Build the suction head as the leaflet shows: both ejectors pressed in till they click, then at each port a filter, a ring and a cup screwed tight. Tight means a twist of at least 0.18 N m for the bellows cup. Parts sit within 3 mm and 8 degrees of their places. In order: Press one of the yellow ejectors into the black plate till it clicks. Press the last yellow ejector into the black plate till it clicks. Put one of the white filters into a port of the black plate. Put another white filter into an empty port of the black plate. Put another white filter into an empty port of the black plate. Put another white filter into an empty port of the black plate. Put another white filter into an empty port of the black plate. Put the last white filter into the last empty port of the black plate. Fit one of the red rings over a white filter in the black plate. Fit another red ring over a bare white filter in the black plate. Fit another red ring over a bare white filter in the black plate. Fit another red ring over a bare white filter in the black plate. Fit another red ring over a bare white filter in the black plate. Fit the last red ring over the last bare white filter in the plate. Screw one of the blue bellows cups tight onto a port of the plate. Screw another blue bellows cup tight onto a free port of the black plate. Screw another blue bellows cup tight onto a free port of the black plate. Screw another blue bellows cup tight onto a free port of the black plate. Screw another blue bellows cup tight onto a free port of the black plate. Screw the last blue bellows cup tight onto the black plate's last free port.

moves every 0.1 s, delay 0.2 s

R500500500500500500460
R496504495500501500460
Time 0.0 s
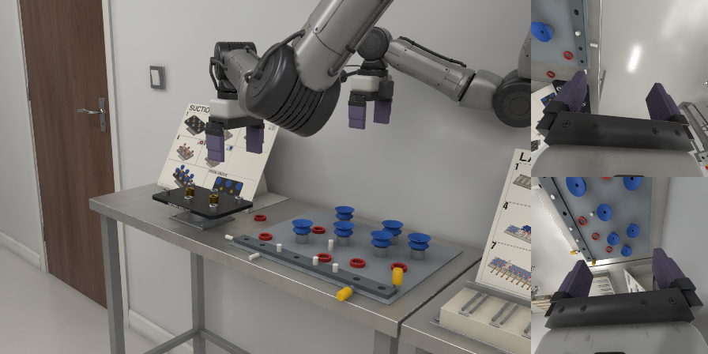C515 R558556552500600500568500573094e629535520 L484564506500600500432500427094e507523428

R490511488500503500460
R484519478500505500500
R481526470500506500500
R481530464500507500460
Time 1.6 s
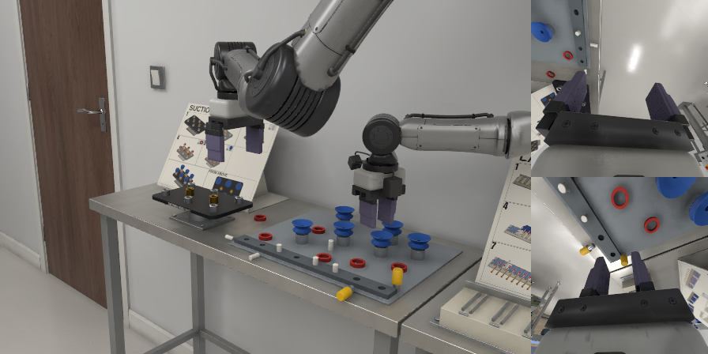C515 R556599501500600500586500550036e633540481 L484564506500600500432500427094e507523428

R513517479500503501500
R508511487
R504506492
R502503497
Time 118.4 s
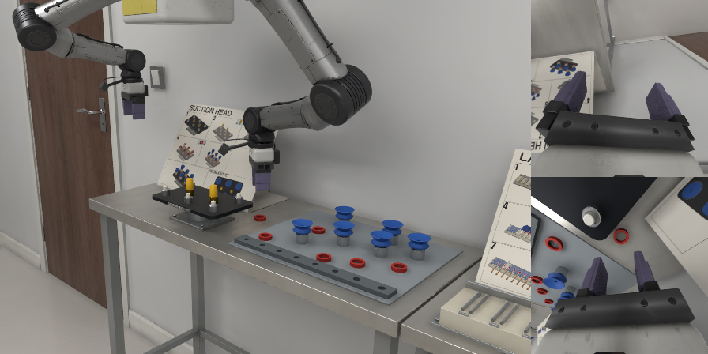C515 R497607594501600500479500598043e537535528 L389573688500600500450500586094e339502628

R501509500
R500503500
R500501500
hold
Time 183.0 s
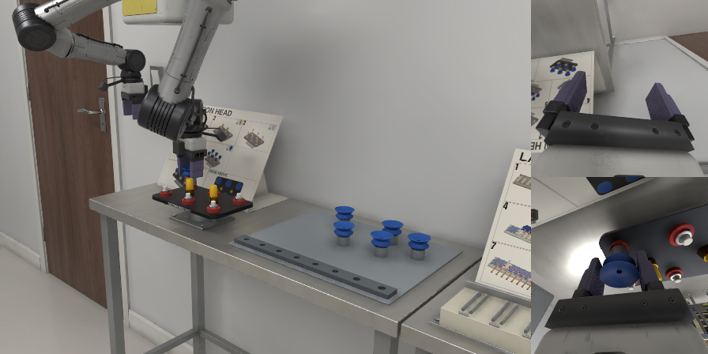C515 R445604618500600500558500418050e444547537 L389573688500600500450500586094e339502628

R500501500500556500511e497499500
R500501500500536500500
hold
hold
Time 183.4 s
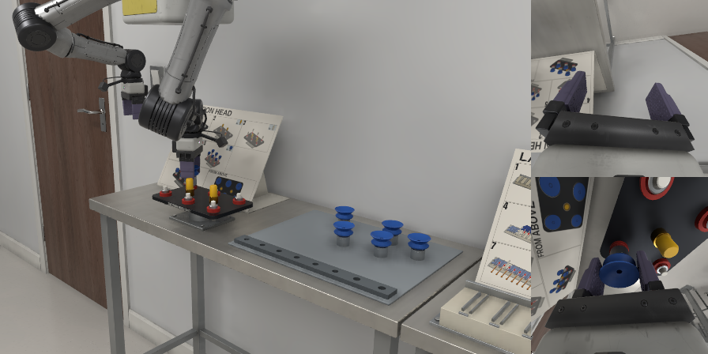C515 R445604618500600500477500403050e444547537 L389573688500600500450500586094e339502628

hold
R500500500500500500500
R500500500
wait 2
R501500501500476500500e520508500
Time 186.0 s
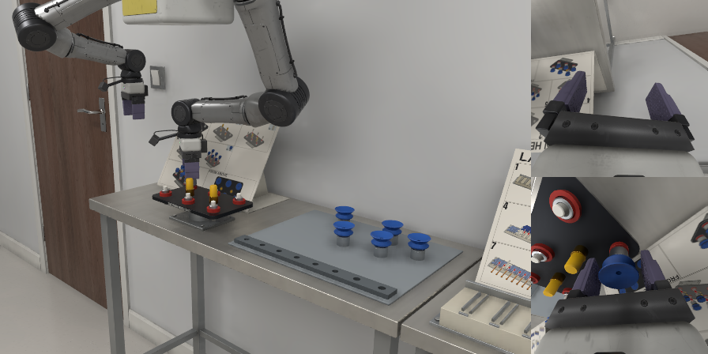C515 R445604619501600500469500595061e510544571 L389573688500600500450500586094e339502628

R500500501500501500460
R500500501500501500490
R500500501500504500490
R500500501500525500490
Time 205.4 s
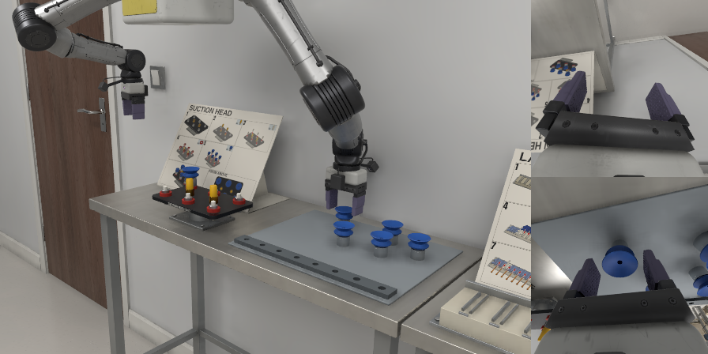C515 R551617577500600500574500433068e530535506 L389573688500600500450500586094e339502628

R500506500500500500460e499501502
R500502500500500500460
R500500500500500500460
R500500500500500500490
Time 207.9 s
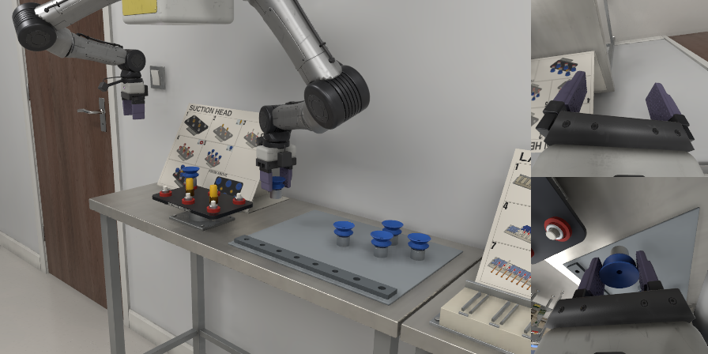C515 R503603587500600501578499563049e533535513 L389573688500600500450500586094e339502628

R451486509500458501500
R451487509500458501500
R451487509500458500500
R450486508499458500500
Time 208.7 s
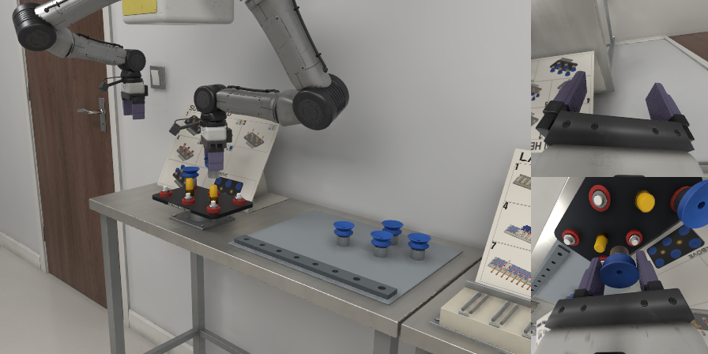C515 R462591595501600500466500594049e528541548 L389573688500600500450500586094e339502628

R454491508499458500500
R458497507500460500500
R465510506500469500500
R473522505500480500500e473507506
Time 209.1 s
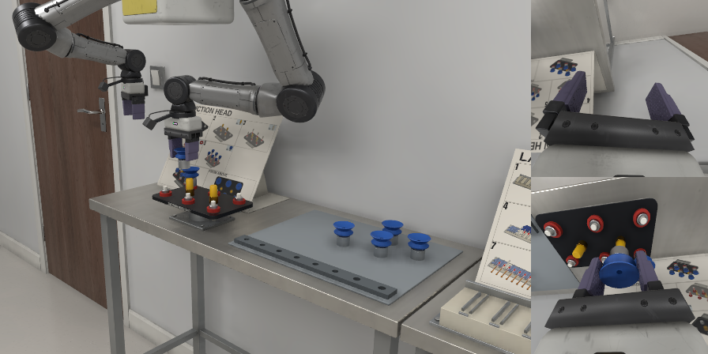C515 R441586599500600500417500556049e518540571 L389573688500600500450500586094e339502628

R484527502500490501500e479515485
R493524500e487515478
R500517500500500500500e494509484
R501509500
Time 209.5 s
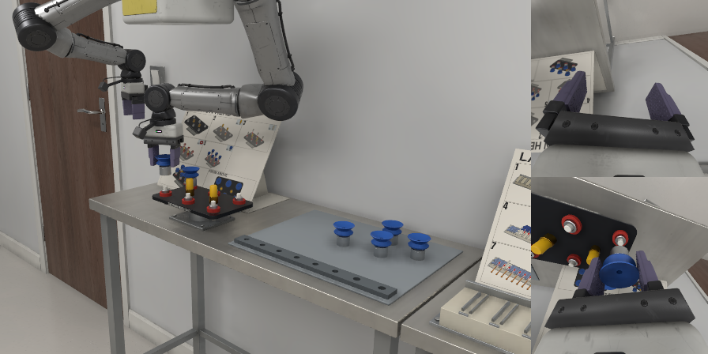C515 R429594601500600500403500525049e507542577 L389573688500600500450500586094e339502629

R501504500
hold
R500500500
hold
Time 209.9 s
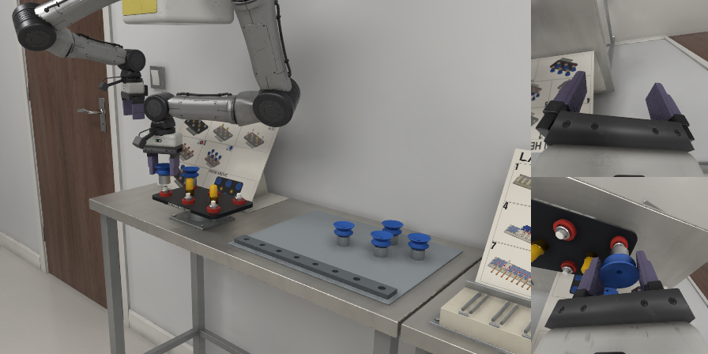C515 R429599601500600500403500525049e505544572 L389573688500600500450500586094e339502628

R500501500
R500507501
R500513501e496505491
R500513501e495507487
R500509500500504500500e494507485
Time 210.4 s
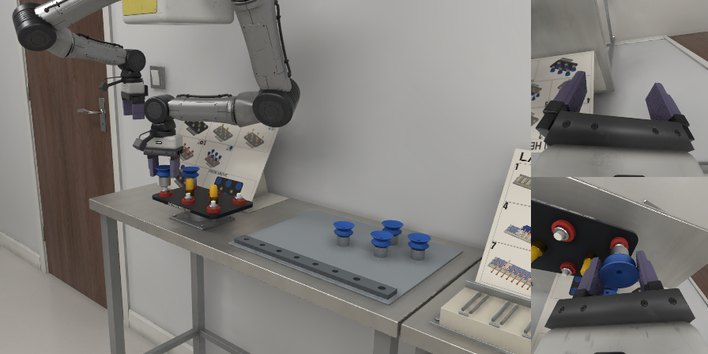C515 R429601601500600500403500525049e505544572 L389573688500600500450500586094e339502628

R500504501500524500500e491510476
R499501500500546500500
R499501500500558500500
R499501500500560500500
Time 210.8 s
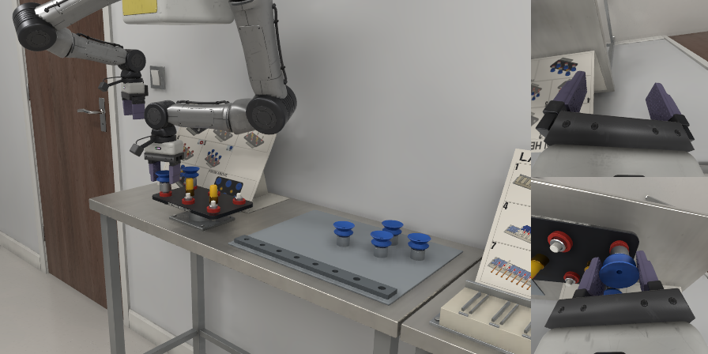C515 R430604601500600500412500547049e502548565 L389573688500600500450500586094e339502628

R499501500501560500500
R499501500501560500500
R499501501500560500500
R499501501500560500500
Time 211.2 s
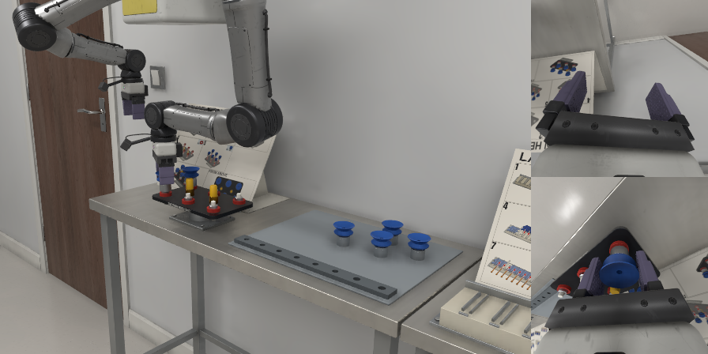C515 R430604601500600500478500598049e492553549 L389573688500600500450500586094e339502628

R499501501501561500500
R499501501500561500500
R499501501500560500500
R499501501501560500500
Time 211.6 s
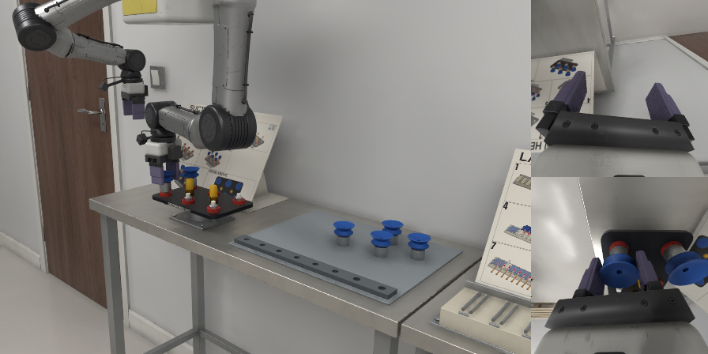C515 R430604601500600500561500579049e478554535 L389573688500600500450500586094e339502628

R499501501501560500500e461492481
R499501501500560500500
R499500501500560500500
R500500501500560500500
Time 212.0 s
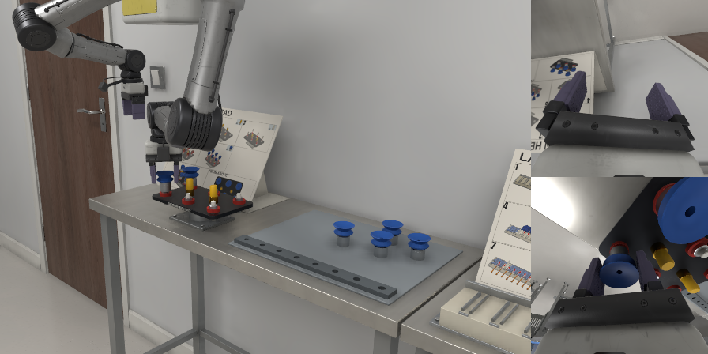C515 R430604601500600500600500505049e461552526 L389573688500600500450500586094e339502628

R500500501501561500500e460482493
R500500501501561500500
R500500501500560500500
R500500501500559500500e462478503
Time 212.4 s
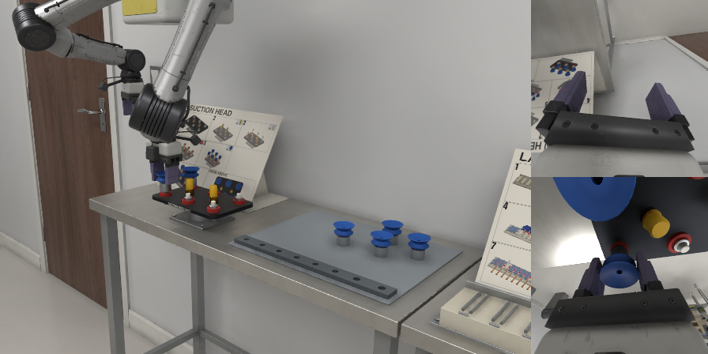C515 R429604601500600500567500426049e443545522 L389573688500600500450500586094e339502628

R500500501500558500500e470482504
R500501500500555500512e483489503
R500501500500536500500e495497501
R500500500500514500500
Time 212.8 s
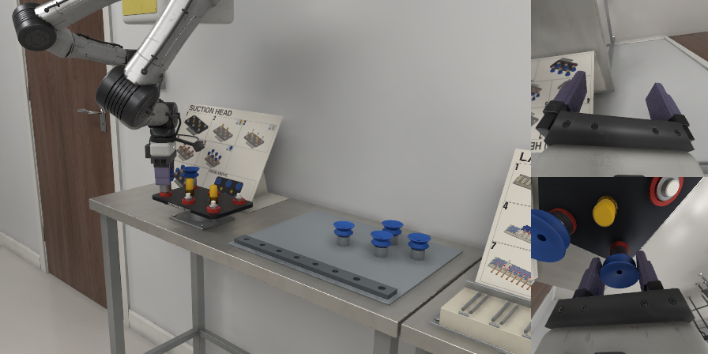C515 R429604601500600500488500401049e428536523 L389573688500600500450500586094e339502628

hold
R500500500500500500500
hold
R500500501
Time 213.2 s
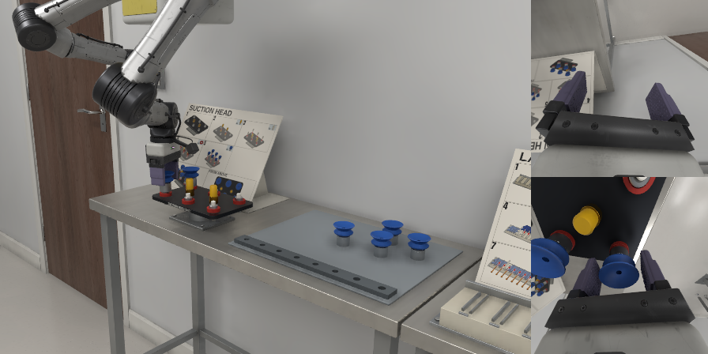C515 R429604601500600500466500406061e426535523 L389573688500600500450500586094e339502628

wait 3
R500500500500477500500
R501501500500453500500e532520496
R502501500500443500500
R501501500500442500500
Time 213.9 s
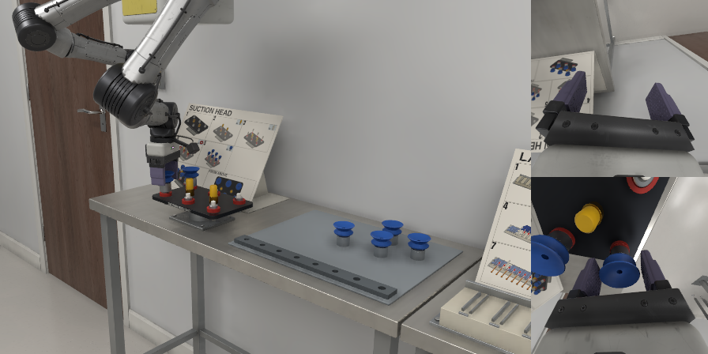C515 R429604602500600500478500402061e428537523 L389573688500600500450500586094e339502629

R499500500500442501500e541520503
R500500499500442500500
R501500500500442500500
R500500500499442500500e541514513
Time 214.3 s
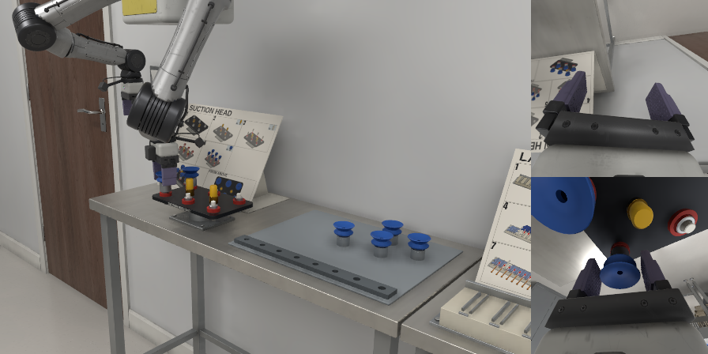C515 R429604602500600500558500418061e445546522 L389573688500600500450500586094e339502628

R500501500499442500500
R501501500500443501500
R500500500500443501500
R500500500500442500500e539506525
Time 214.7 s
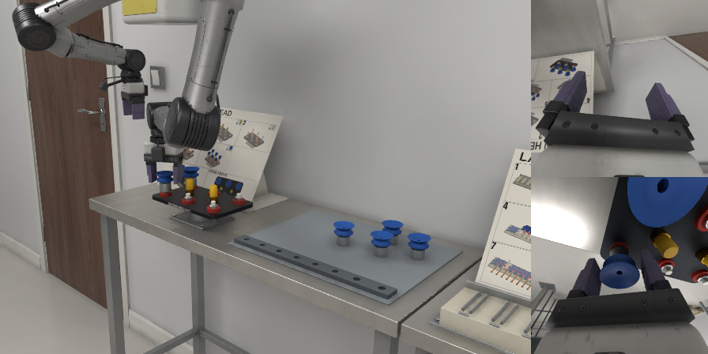C515 R430604601501600500599499490061e462552527 L389573688500600500450500586094e339502628

R500500501500442500500
R500500501499443500500
R500500500499443500500
R500500500500442500500
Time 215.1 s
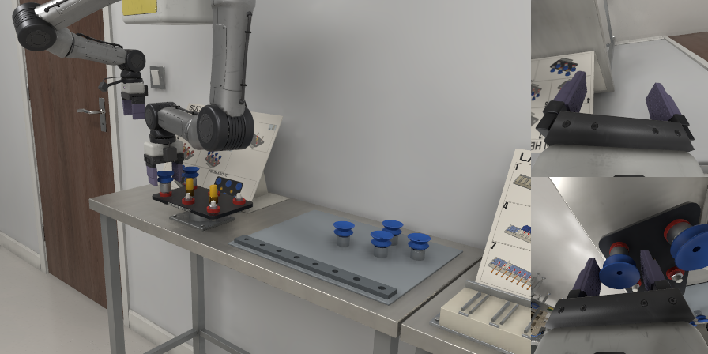C515 R430605601500600501573499568061e478554536 L389573688500600500450500586094e339502628

R500500501500442501500
R500500501499447501460
R500500501499466500460e517494524
R500500500500487500460
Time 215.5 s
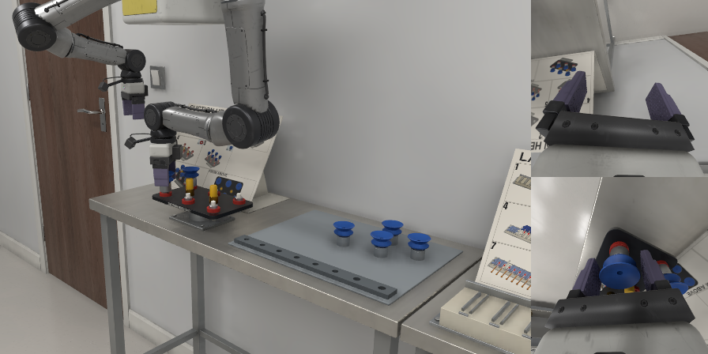C515 R430605601500600500498500600061e492553548 L389573688500600500450500586094e339502628

hold
R500499500500501500460
R500499500500501500490
R500499500500504500490
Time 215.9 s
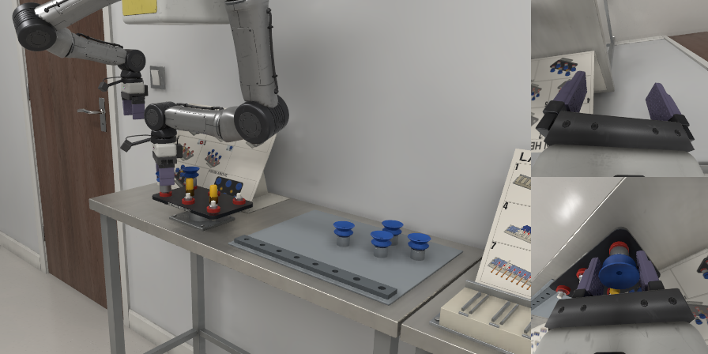C515 R430605601500600500468500595050e496552554 L389573688500600500450500586094e339502628

R499499500500525500490
R499499500500547500500
R499499500500558500500
R499499500500561500500
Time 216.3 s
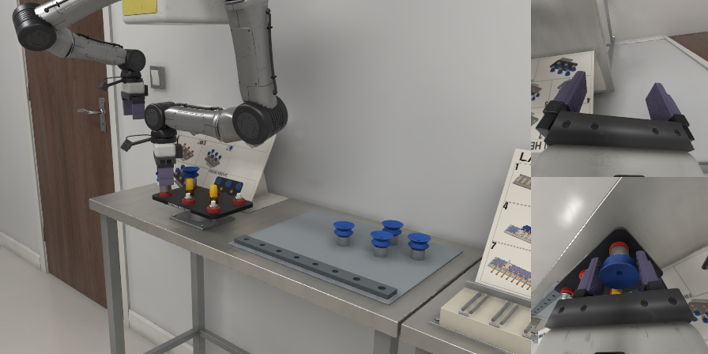C515 R430605601500600500482500598049e494553552 L389573688500600500450500586094e339502628

R499499501500561500500
R499499501500561500500e465500471
R500499501501561500500
R500499501501561500500
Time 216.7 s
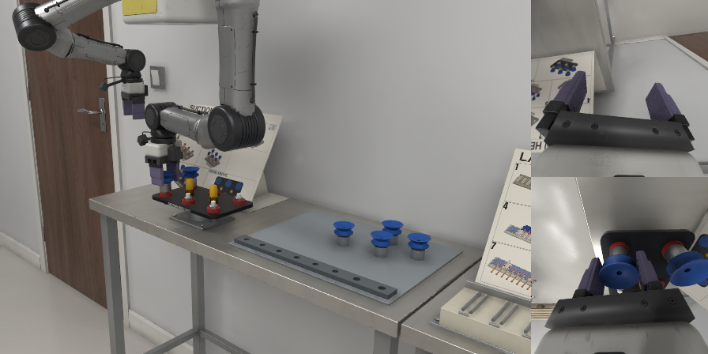C515 R430605601500600500563500578049e480555537 L389573688500600500450500586094e339502628

R500499501500561500500
R500499501500560500500e460490482
R500499501500560500500
R500499501500560500500
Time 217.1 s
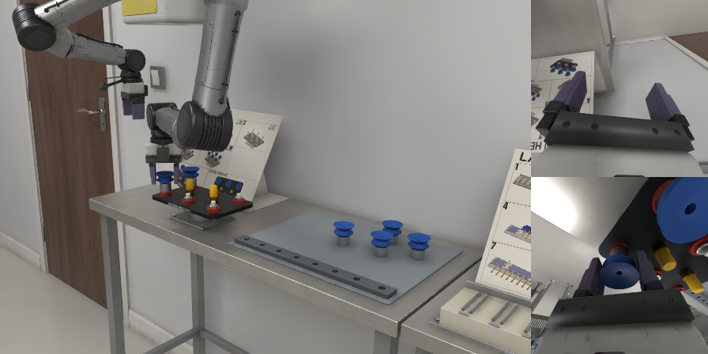C515 R430605601500600500600500500049e464553527 L389573688500600500450500586094e339502628

R500499501500561500500e459483491
R501499501500561500500
R501499501500560500500
R501499501500559500500e460479499
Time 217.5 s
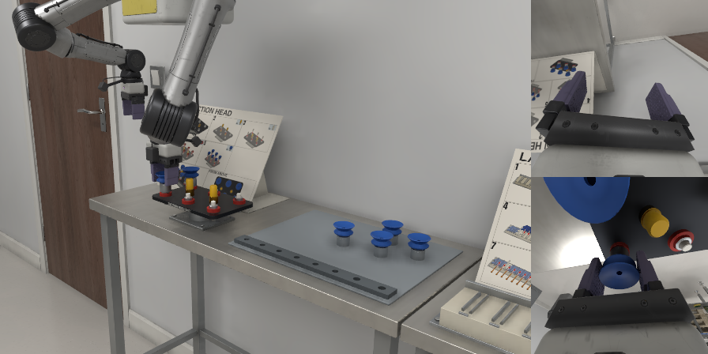C515 R429605601500600500564500423049e446546522 L389573688500600500450500586094e339502628

R501499501500559499500
R501499500500558499500e474484503
R501499500500557500500e490493501
R501499500500557500500e497497500
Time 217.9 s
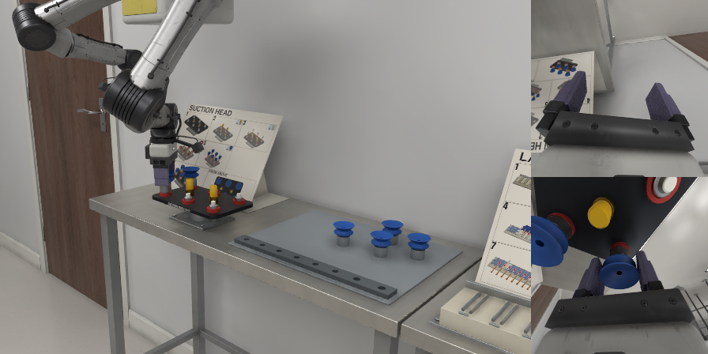C515 R429605601500600500481500402049e429537523 L389573688500600500450500586094e339502628

R501499500500558500500e498498500
R500499500500557500511e500500499
R500499499500540500500e500500499
R500499499500518500500
